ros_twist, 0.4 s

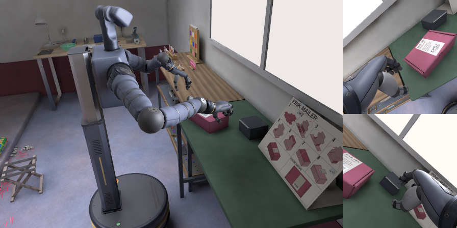R 544 -279 941, 40 15 -91, 85 32 42, 50, tips 15 15 124, 23 79 125, 6 79 125, -10 40 66, -22 39 59. L 435 116 957, -1 -9 -100, -100 7 0, 50, tips 15 -14 125, 22 -79 125, 4 -79 126, -12 -80 121, -28 -82 109. Base. Camera 55 -1359 1601, 18 86 -47, 97 -23 -6

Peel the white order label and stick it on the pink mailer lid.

finished: true
